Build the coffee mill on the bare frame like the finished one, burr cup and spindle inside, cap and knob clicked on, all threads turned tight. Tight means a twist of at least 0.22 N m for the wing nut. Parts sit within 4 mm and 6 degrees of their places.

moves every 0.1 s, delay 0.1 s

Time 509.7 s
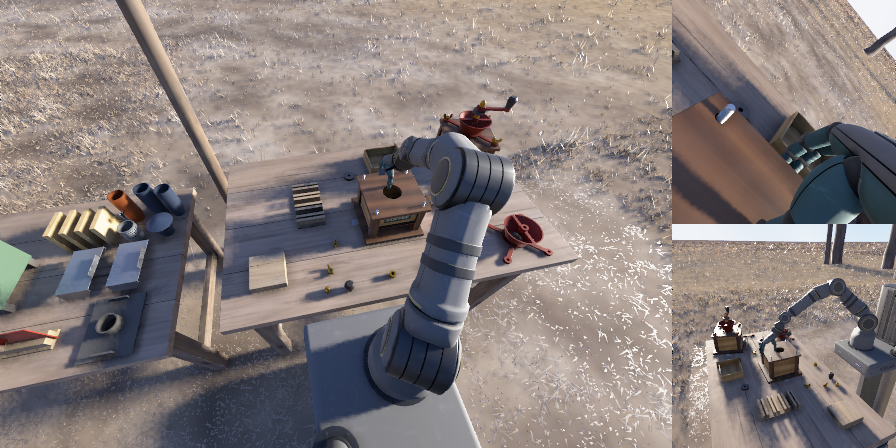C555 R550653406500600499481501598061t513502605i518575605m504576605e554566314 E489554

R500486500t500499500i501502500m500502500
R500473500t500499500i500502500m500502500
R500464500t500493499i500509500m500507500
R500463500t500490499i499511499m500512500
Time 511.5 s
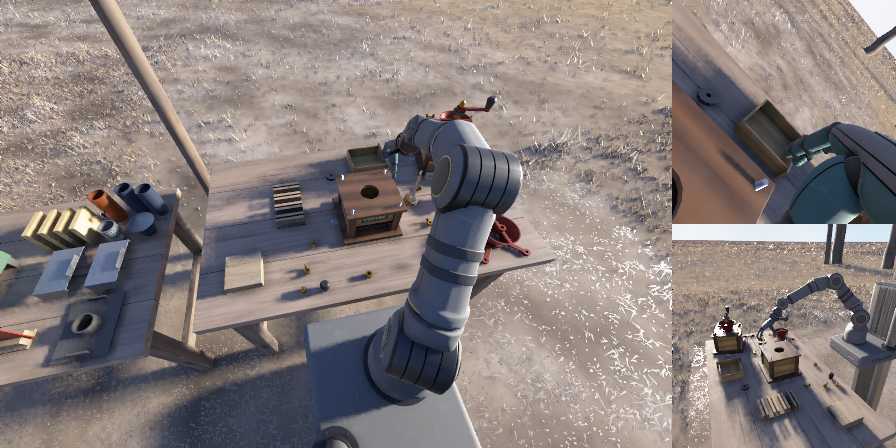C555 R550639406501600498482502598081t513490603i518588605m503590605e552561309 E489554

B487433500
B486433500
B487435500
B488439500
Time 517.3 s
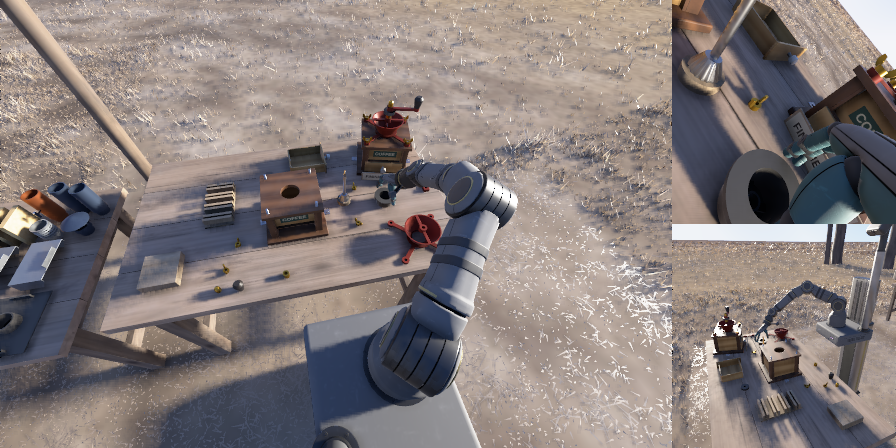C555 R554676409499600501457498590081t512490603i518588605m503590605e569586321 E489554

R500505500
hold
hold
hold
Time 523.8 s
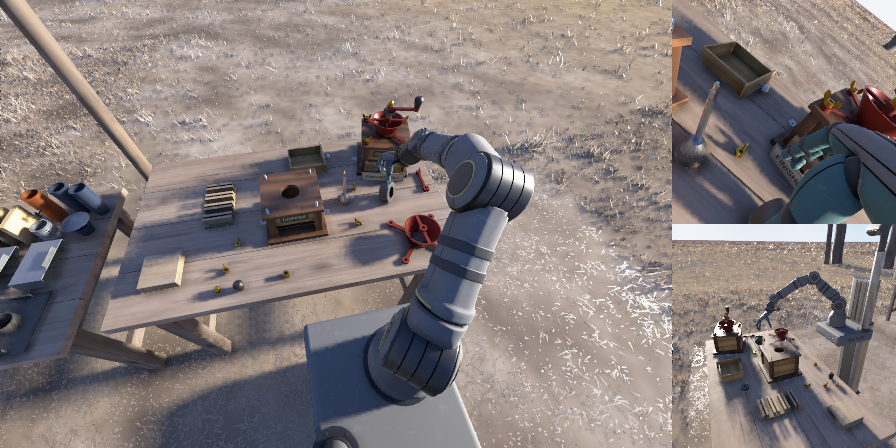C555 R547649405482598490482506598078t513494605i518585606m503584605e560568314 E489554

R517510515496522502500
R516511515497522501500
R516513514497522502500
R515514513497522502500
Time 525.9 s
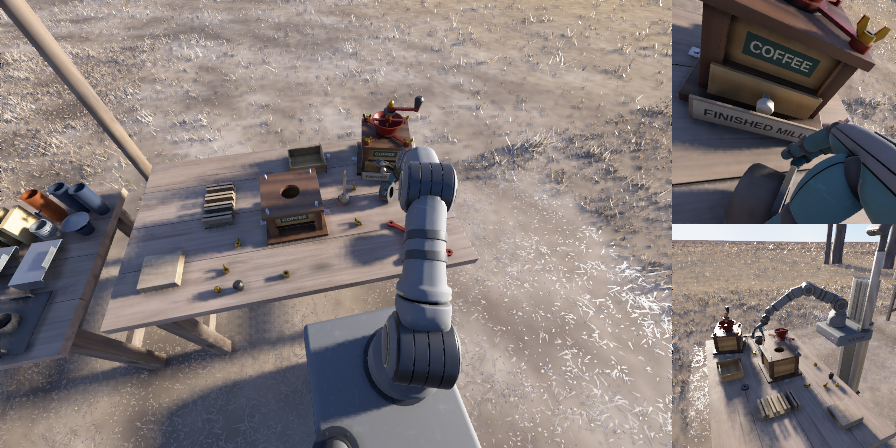C555 R556673415469595498551519584078t513494605i518585606m503584605e546583327 E489554

R495515499
R497510500
hold
hold
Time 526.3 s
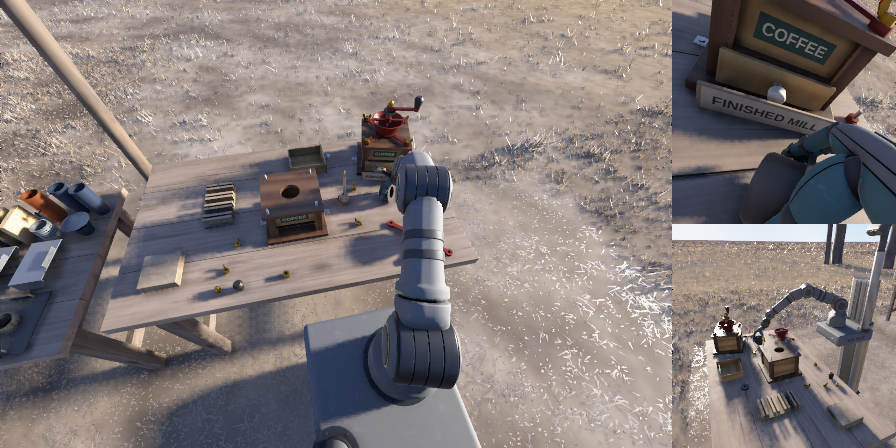C555 R555678415469595498551519584078t513494605i518585606m503585605e546585329 E489554

hold
hold
Rt500504500i500498500m500496500
Rm500495500
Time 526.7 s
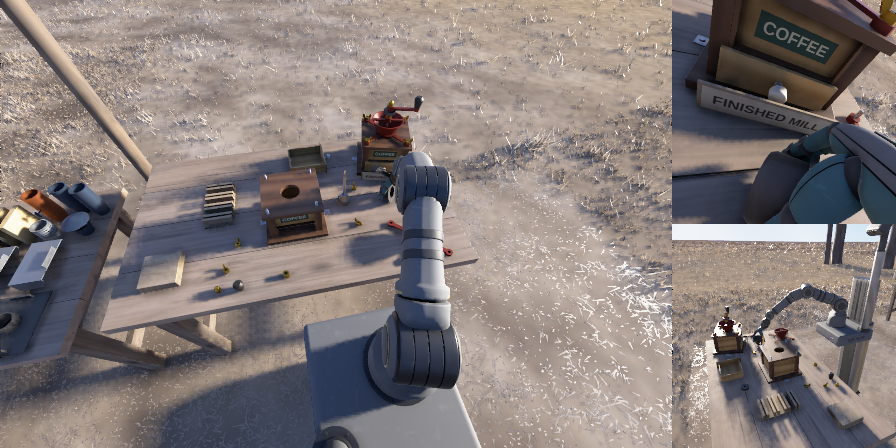C555 R555678415469595498551518584078t513494605i518585606m503585605e546585329 E489554

Rt500504500i500498500m500495500
Rt500503500i500497500m500495500
Rt500504500m500495500
Ri500497500m500495500
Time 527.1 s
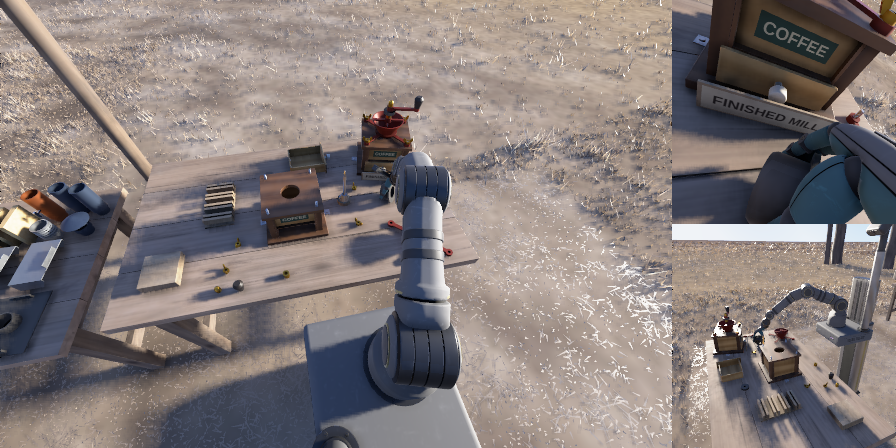C555 R555678415469595498551518584069t513499605i518582606m503579605e546585329 E489554

Rt500503500i500498499m500495500
Rt500503500i500498500m500500499
Rt500503500i500497500m500501500
Rt500503500i500496500
Rt500503500
Rt500503500i500497500
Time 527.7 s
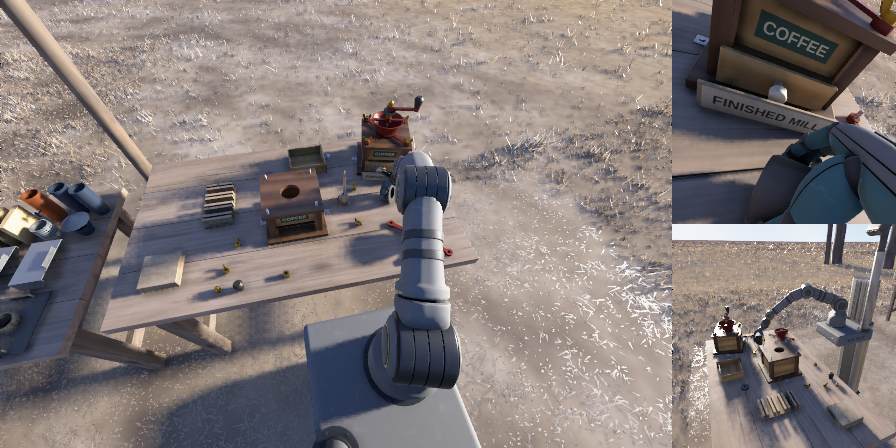C555 R555678415469595498551519584058t513505605i518575606m503577605e546586329 E489554

Rt500503500i500502500
Rt500509500i500494500m500496500
Rt501522497i500485499m500492499
Rt502534492i499476497m500487498
Rt503534492
Rt503535491i499474496m500485498
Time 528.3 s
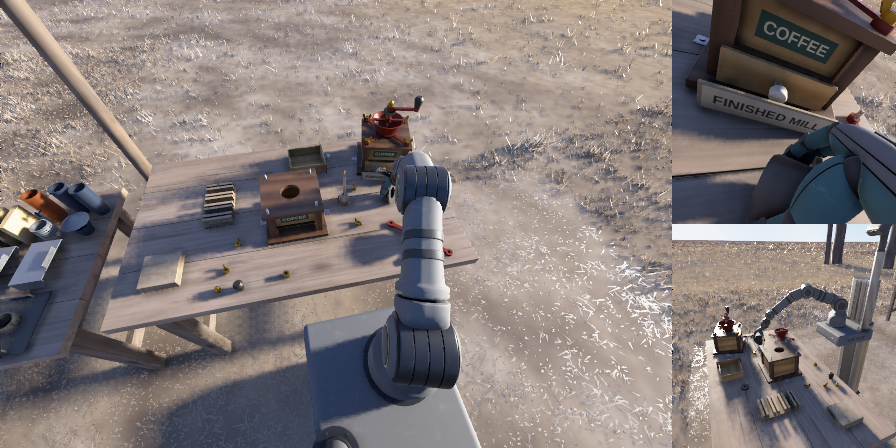C555 R555678415469595498551518584053t513509605i518574605m503575605e546585329 E489554

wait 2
Rm501486498
hold
R500497500
R500491500
R500485500
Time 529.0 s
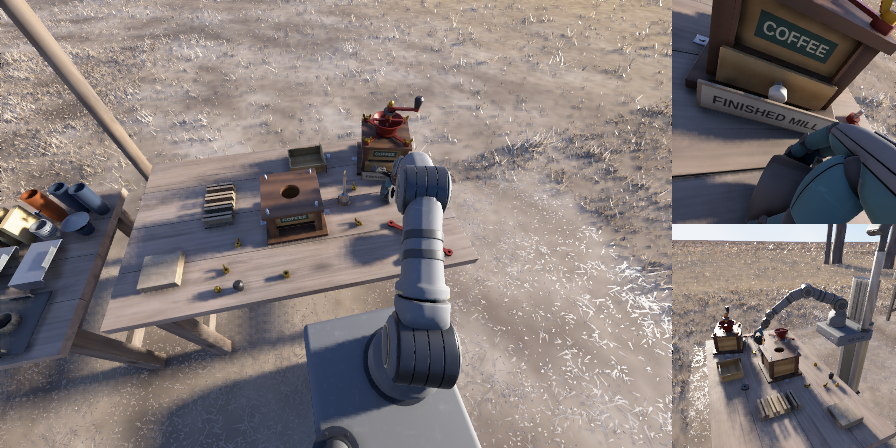C555 R555678415469595498551519584052t513509605i517573605m503574605e546585329 E489554

R500481500
R501481500
R501487500
hold
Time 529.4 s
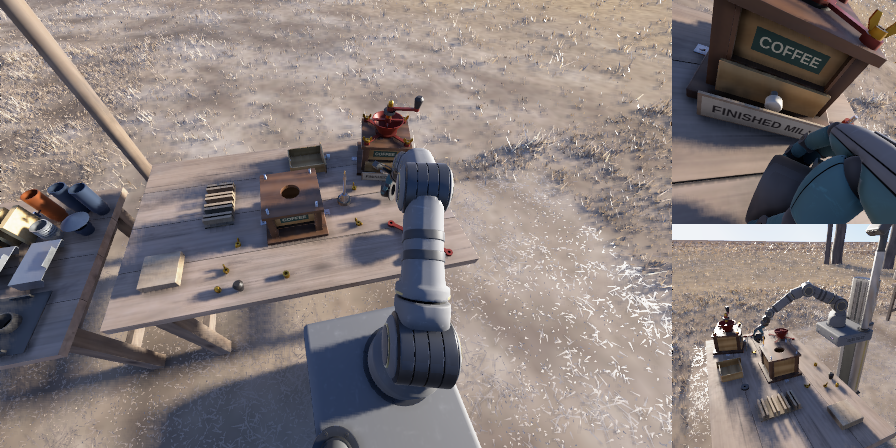C555 R555673415469595498551519584053t513509605i517573605m503574606e545583327 E489554

hold
hold
R497493494498498496500
R493489487497496492500
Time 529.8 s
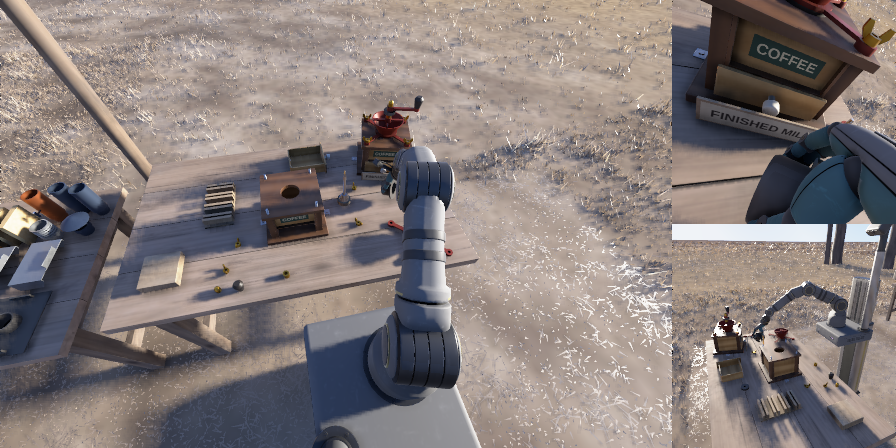C555 R555672414470595497551519584053t513509605i517573605m503574606e545581327 E489554

R487487478495494486500
R484489471494492483500
R482491466493492481500
R481493464494491480500
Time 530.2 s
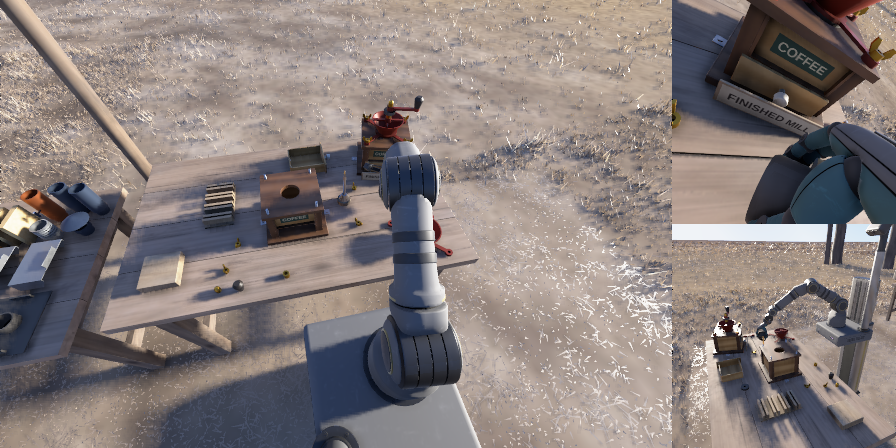C555 R551669407485598490547516587053t513509605i517573605m503574606e537576324 E489554

R481496464494491480500
R481497464494491480500
R481499464494491480500
R481499463495491479500
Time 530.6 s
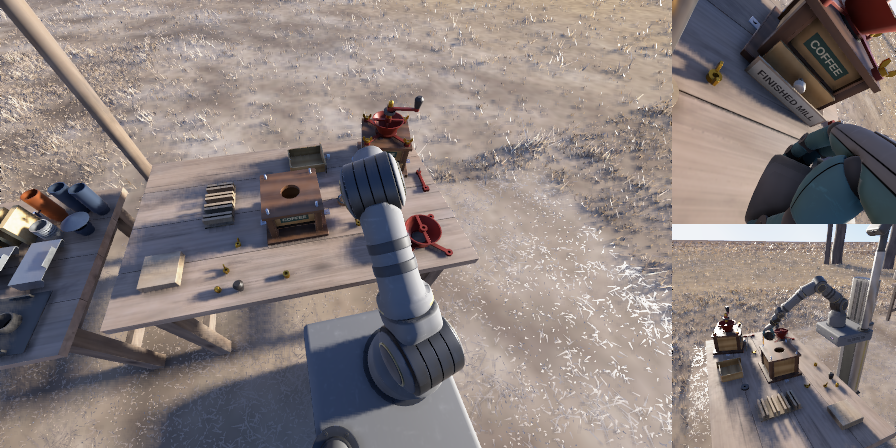C555 R544668393514597482540511591053t513509605i517573605m503574606e517571315 E489554

R481501463496491479500t501535490
R481501463496491479500
R481502464497492479500
R481503463497492479500
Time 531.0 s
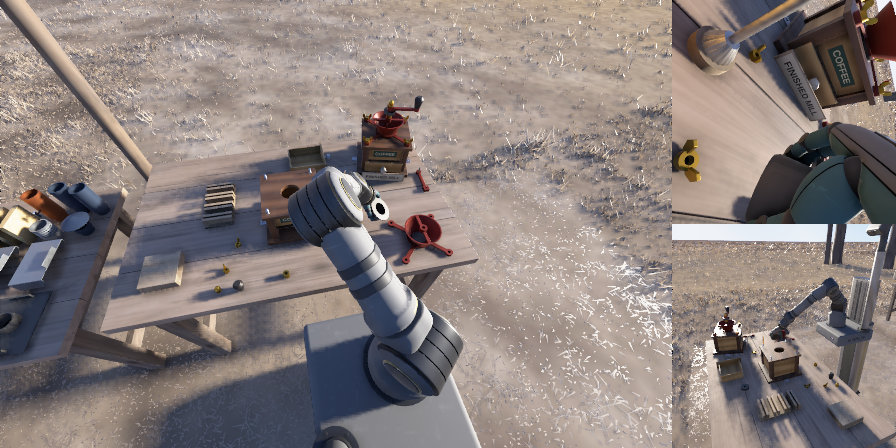C555 R539668381536591480533507594052t513509605i517573605m503574606e503572308 E489554

R482505463497492479500
R482506463498491479500
R482508464498491479500
R482510465499491480500
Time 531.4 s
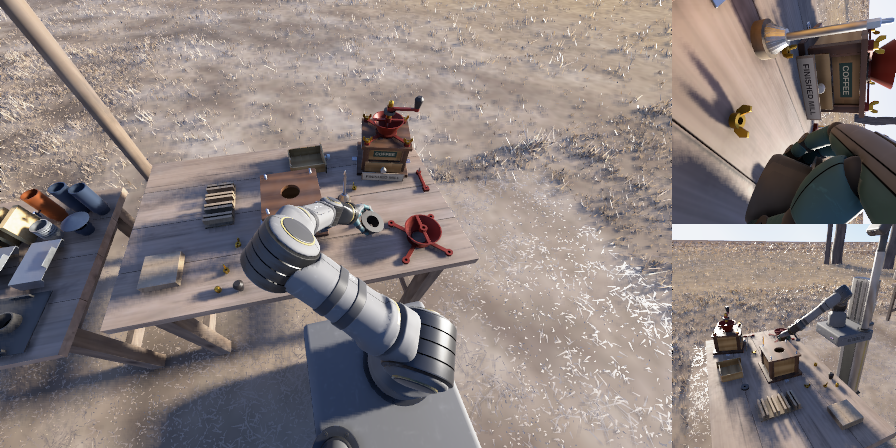C555 R533670368560578483524503597052t513509604i518573605m503574606e487579294 E489554

R484514468499492480500
R487518473499492482500
R492521482500495487500
R497521491500497493500
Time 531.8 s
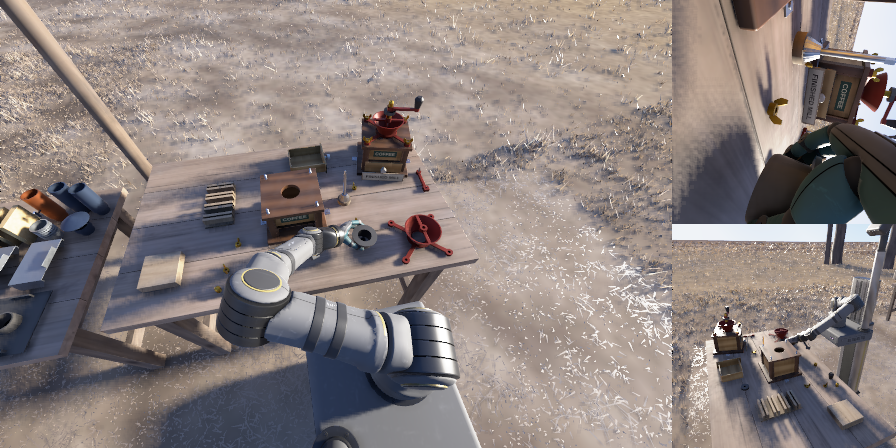C555 R528675358578562489514499599052t513509604i518573605m503574606e478591280 E489554

R500515498
hold
hold
hold
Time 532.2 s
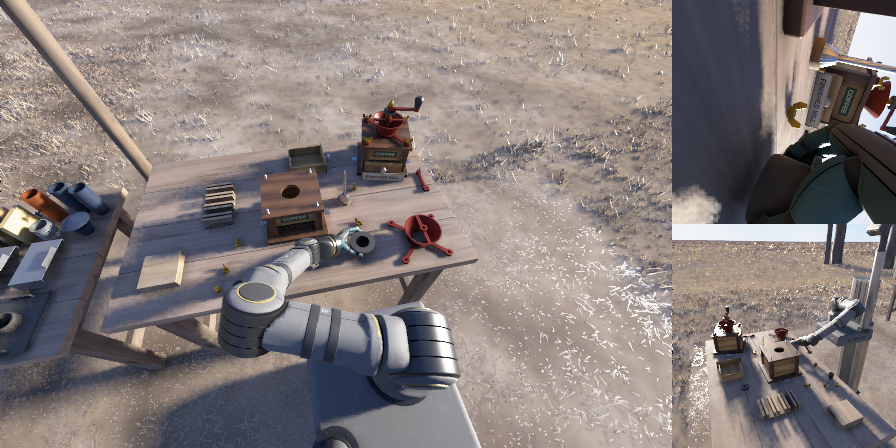C555 R527680357580559491513499599052t513509604i518573605m503574606e475598277 E489554

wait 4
R501498501
hold
hold
R501502500
R501505500
R501508501
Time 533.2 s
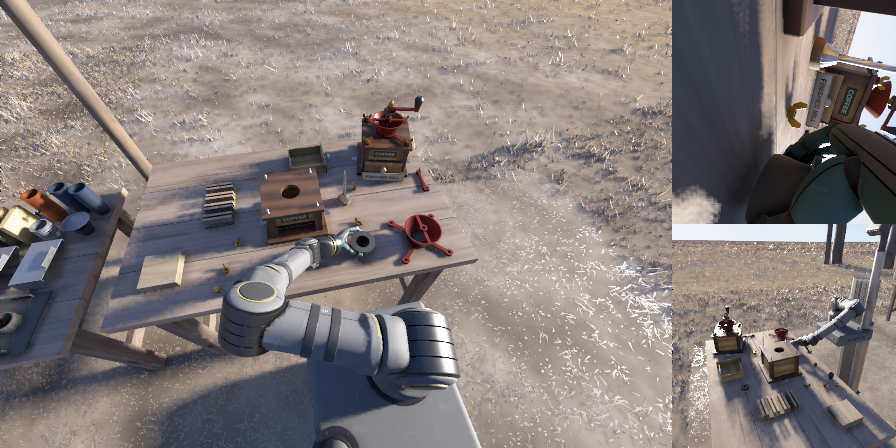C555 R527681357580559491513499599052t513509604i518573605m503574606e475599278 E489554

R501507501
R501505501
hold
hold
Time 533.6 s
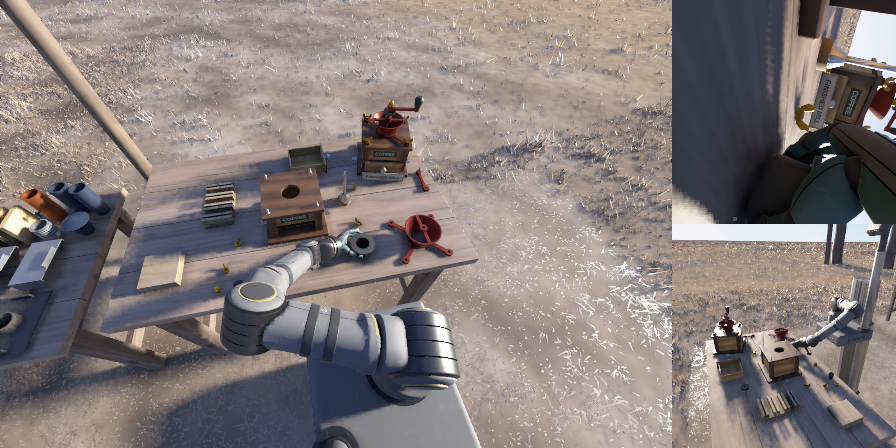C555 R528683357580559491513499599052t513509604i518573605m503574606e475601278 E489554

hold
Rt500527495i500480498m501489498
Rt500509499i500493500m500496499
Rt500499500i500501500m500501500
Rt500499500i499502500
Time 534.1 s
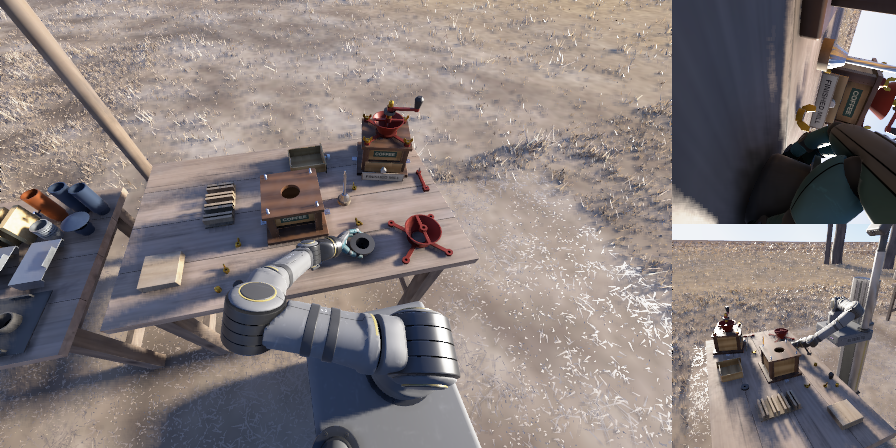C555 R528683357580559491513499599054t513507604i518574605m504574605e475601279 E489554

Rt499499500i499502500m500502500
Rt500499500i499502500m500503500
Rt500495499i500505500m500506500
R499499501t500488500i500510500m500511500
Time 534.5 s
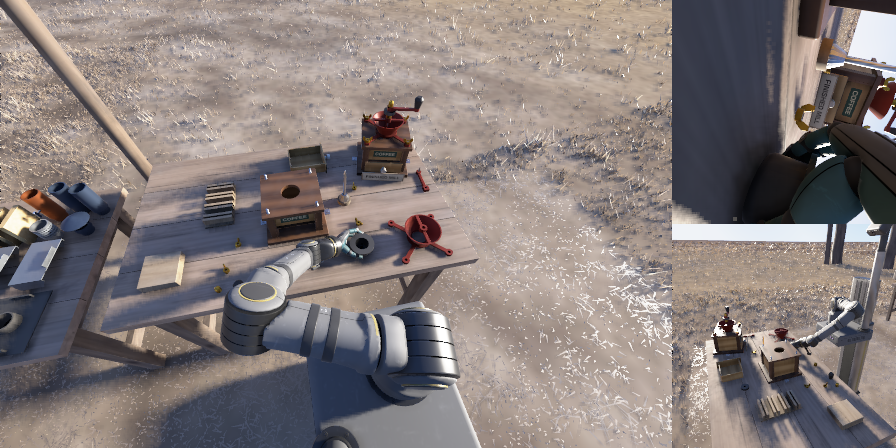C555 R528683357580559491513499599059t513505604i517576605m503577605e475601279 E489554

R492494502t500485499i500511499m500512500
R483487502t500488499i500508499
R477482503
R476481503500501501500
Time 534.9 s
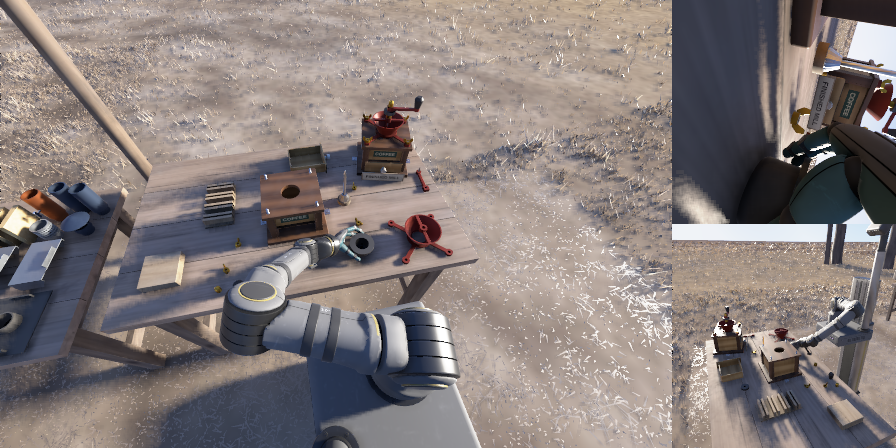C555 R525681357580559491513499599081t513491604i518588605m503589606e475599278 E489554

R483482503500504505500
R492484502501508510500
R500485502502511515500
R505486502504513517500
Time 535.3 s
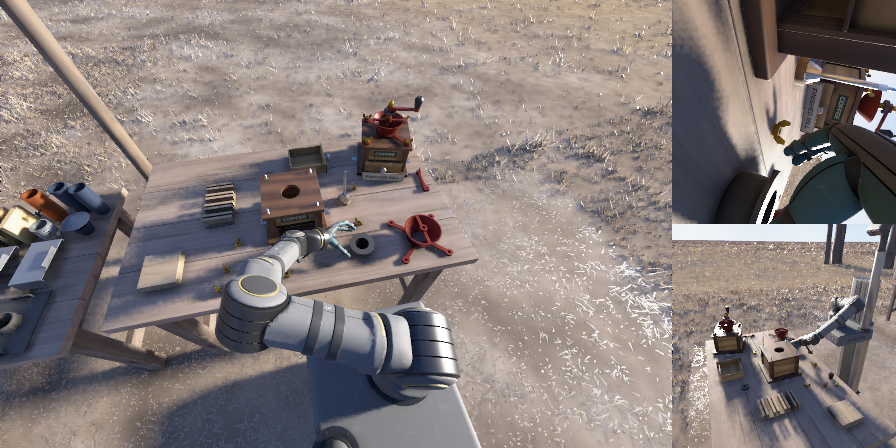C555 R518675358577563488517499599081t513489603i518589604m503590606e477592279 E489554

R507487501504514518500
R509488501505514518500
R510488501506514517500
R511489500507514517500
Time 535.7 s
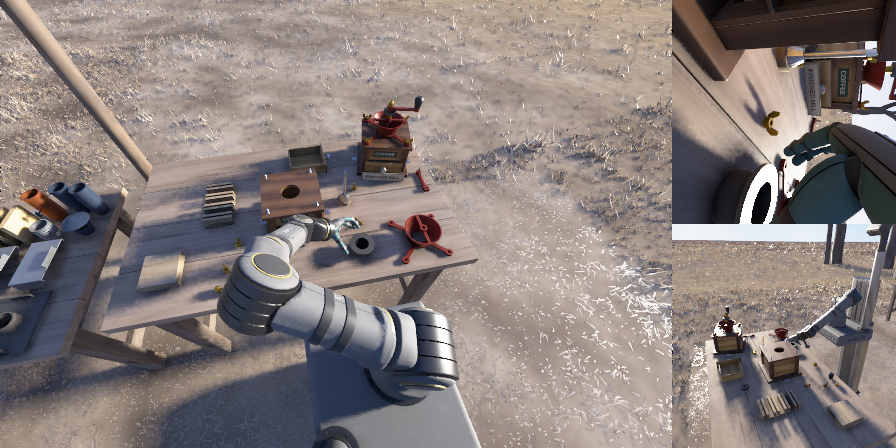C555 R519671358559578480533499594081t513489603i518589604m503590606e482582282 E489554

R511490500507514517500
R512490499508515517500
R512491500508514516500
R513493499509514515500
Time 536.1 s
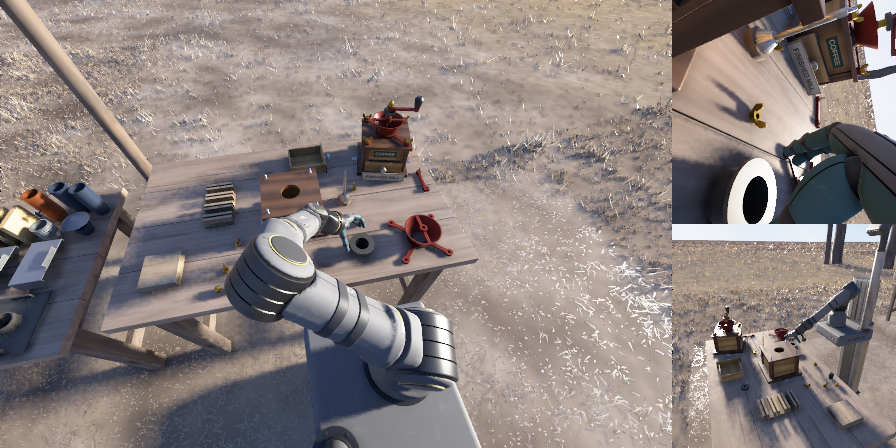C555 R522668358538590479549500587081t513489603i518589604m503590606e487574284 E489554

R513497499510514515500
R513501499511514515500
R510505499511514514500
R508509499511514513500
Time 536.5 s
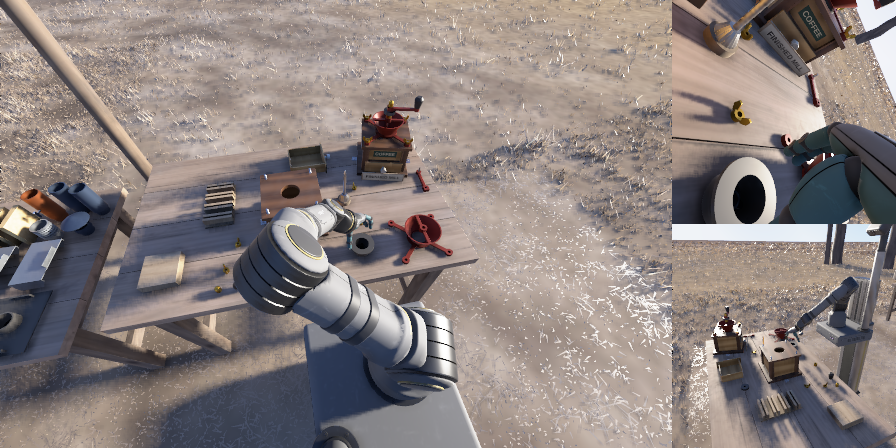C555 R525667358517598486563500577081t513489603i518589604m503590606e491569284 E489554

R505512499510512511500
R504514499509509509500
R502511499
hold
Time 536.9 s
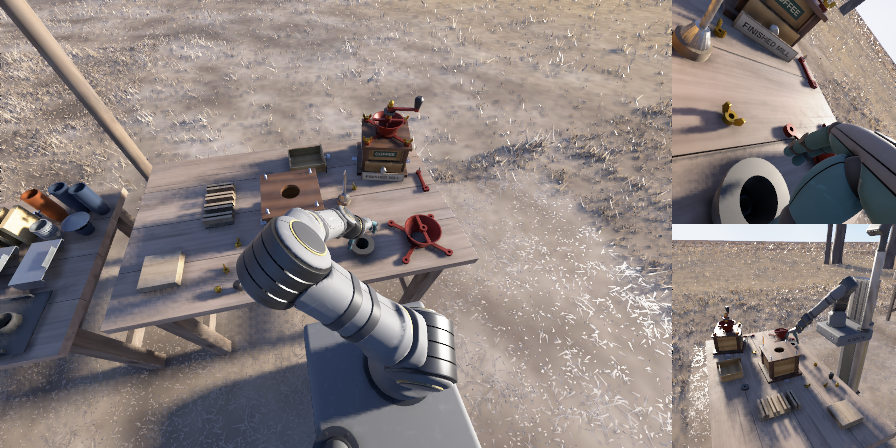C555 R527671357501600499575500567081t513489603i518589604m503590606e491569286 E489554

R500501500500501501500
R501500500500501500500
hold
hold
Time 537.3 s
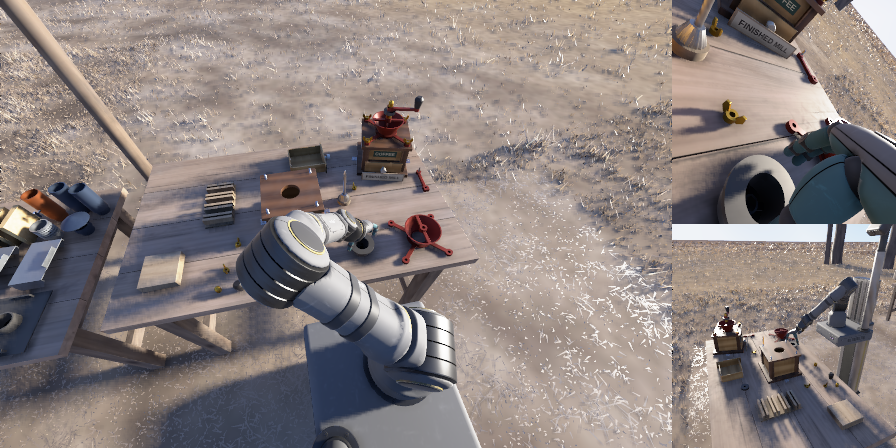C555 R527672357499600500576501565081t513489603i518589604m503590606e491570286 E489554

Rt500502501i501507497m500506499
Ri501511495
hold
hold
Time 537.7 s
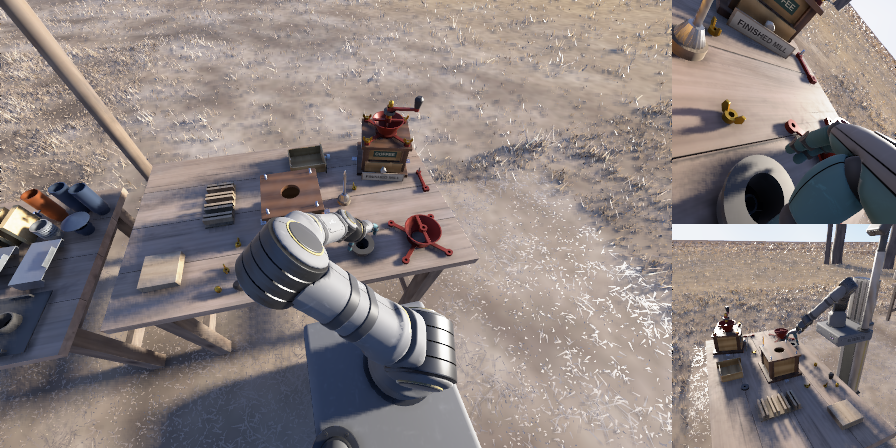C555 R527672357500600500576500565081t513490604i518595602m503594605e491570286 E489554

hold
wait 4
R500508501
R499516501
R499521501
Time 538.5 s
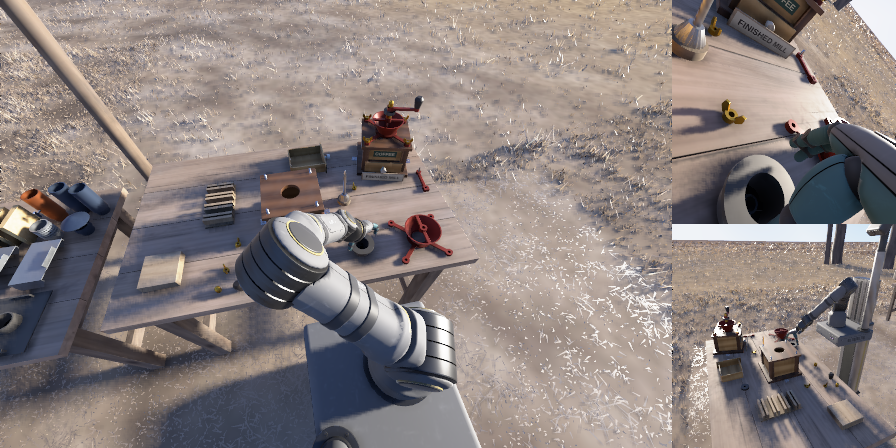C555 R527673358500600500576500565081t513491604i519600599m503596605e490571287 E489554

R500518501
R501512500
hold
hold
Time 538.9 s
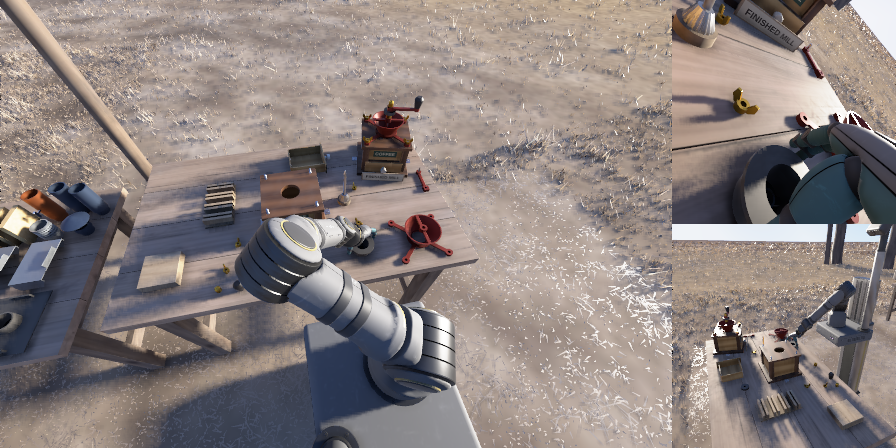C555 R527679357500600500576500565081t513491604i519600599m503596605e488575289 E489554

hold
Rt501507501i501507496m500493501
Rt502513501m500484501
hold
Rm500491500
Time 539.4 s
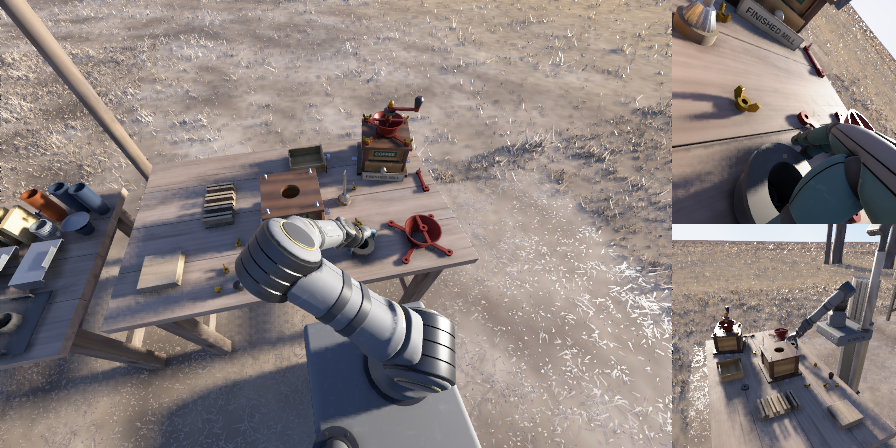C555 R527679357500600500576500565081t515500605i519604596m503585606e488575289 E489554

Rm500496500
Rt500505499m500495499
Rm501493499
R500499501m501492499
Rm501492499
Rm500492500
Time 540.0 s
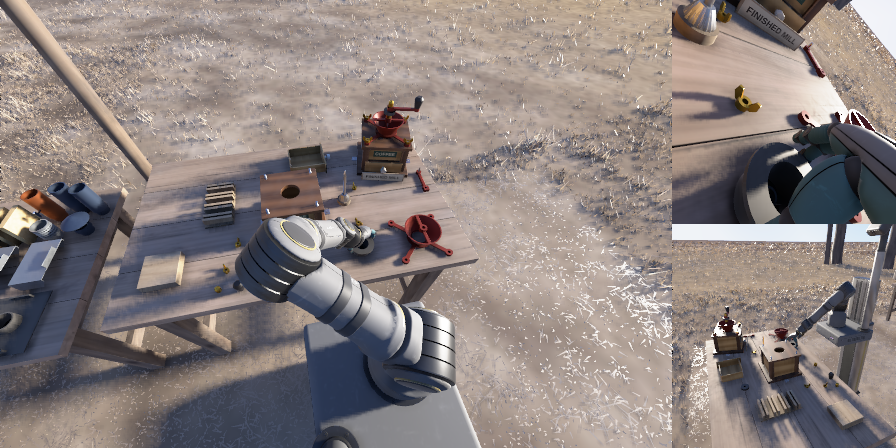C555 R527680357500600500576500565077t515503604i519605596m504579604e488575289 E489554

Rm500493501
hold
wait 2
R501493500
R501488500
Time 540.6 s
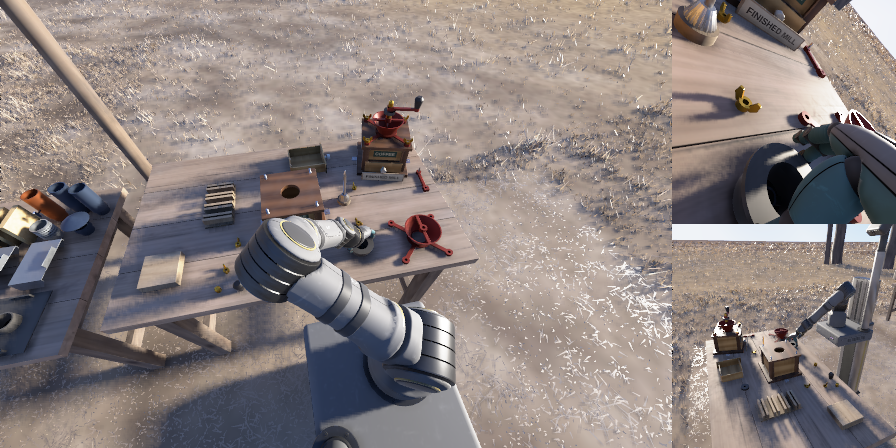C555 R527680357500600500576500565077t516502604i519605596m504578605e488575289 E489554

R501488500
hold
R501496500
R501497501
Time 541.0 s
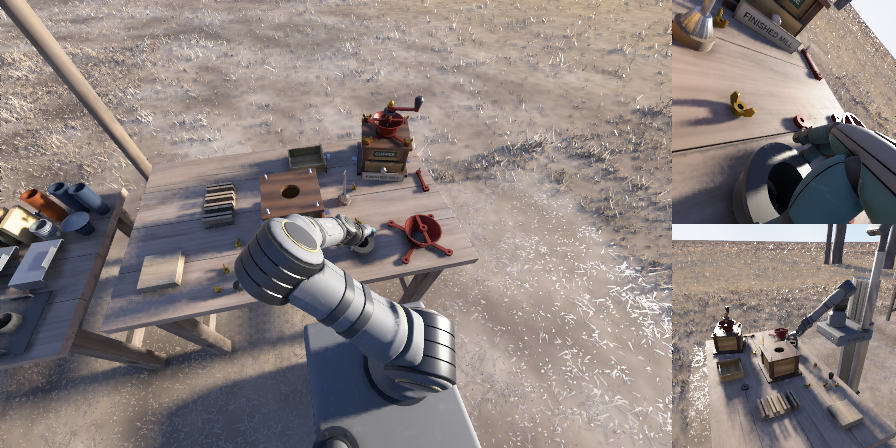C555 R527677357500600500576500565077t516502604i519605596m504579605e489573288 E489554

hold
R500495501
R500483504
R498468510
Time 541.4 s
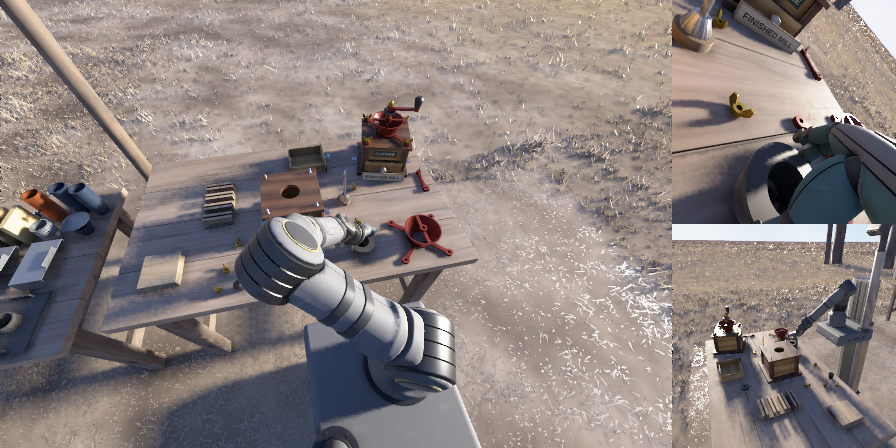C555 R527676357500600500576500565077t516503604i519605596m504579605e490572287 E489554

R494457519m500501500
R489452528
R483452534m500500499
R478454538m500496499
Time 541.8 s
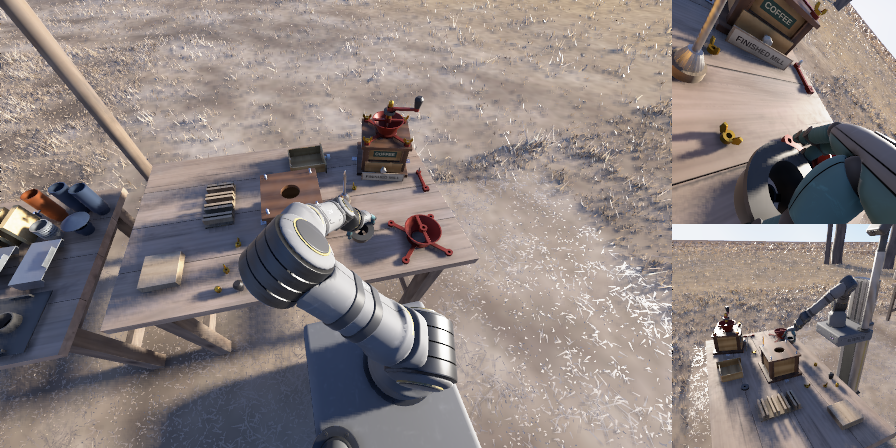C555 R524661365500600500576500565078t516504604i519605596m503584605e494566285 E489554

R472458538m500492499
R467465537m500497500
R462469535500499500500m500500501
R459470533m500502501
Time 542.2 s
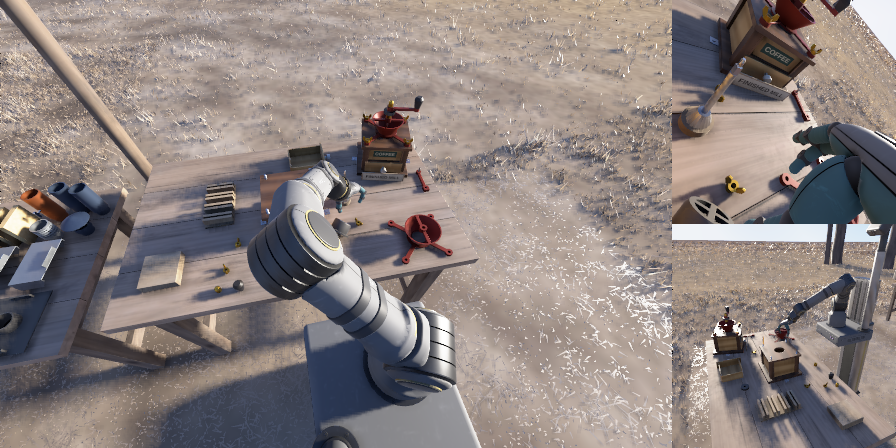C555 R515648376500600500576500565072t515507604i519605596m503577604e495566287 E489554

R455472530
R451474526m500501500
R447478522
R444482518
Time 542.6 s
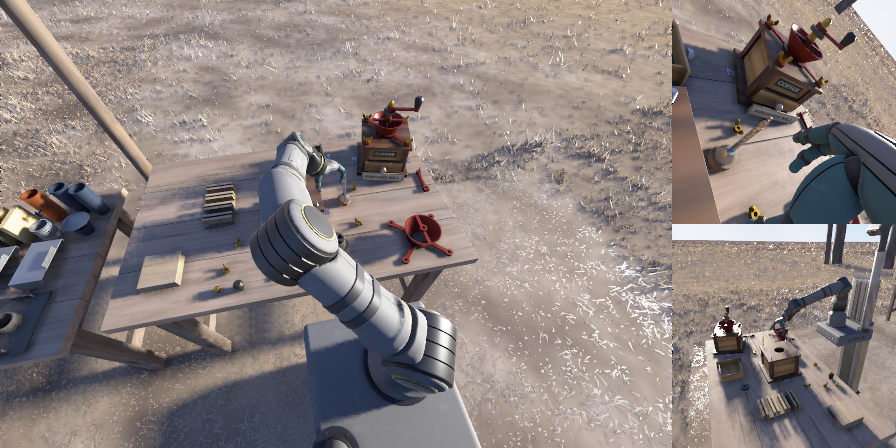C555 R500638387500600499575500566073t515507604i519605596m503579605e493571293 E489554

R443490512
R443498506
R451509500
R462518497
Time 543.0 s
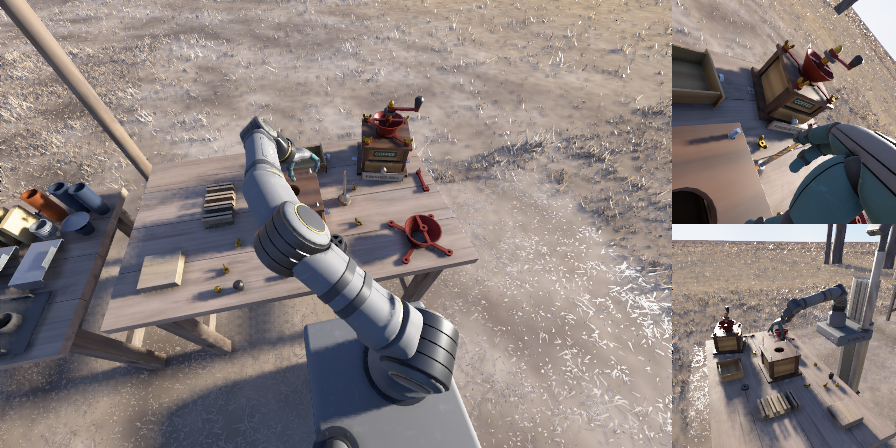C555 R477634392500600499575500566073t515507604i519605596m503580605e490583302 E489554

R477522496
R490522498
R498514499
R501507500
